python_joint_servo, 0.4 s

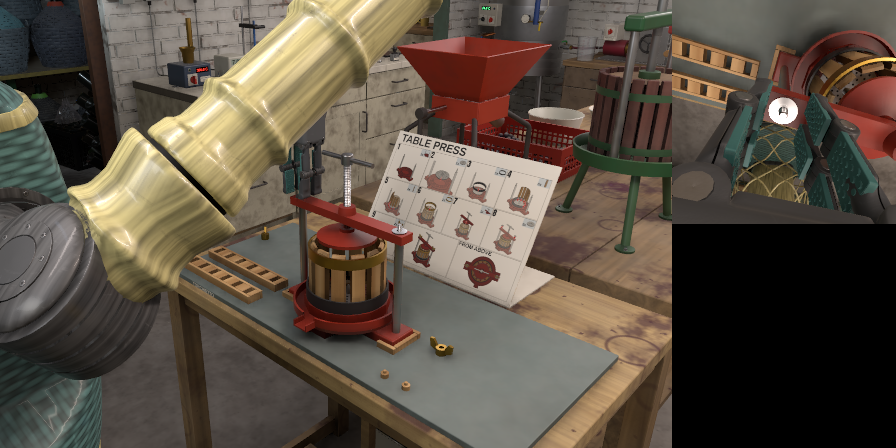R joints 130 22 51 104 -56 -64 73, 708 -16 253, 1 1 -100, -21 -98 -1, 32. Torso joints 632. Base. Camera -211 -692 652, 77 50 -39, 55 -84 0
arm.servo_j([2.263, 0.378, 0.884, 1.809, -0.978, -1.109, 1.271])
arm.gripper.move(0.032)
torso.move(0.632)
base.move(0.000, 0.000, 0.000)

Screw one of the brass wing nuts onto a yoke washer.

arm.servo_j([2.225, 0.323, 0.952, 1.737, -0.967, -1.163, 1.111])
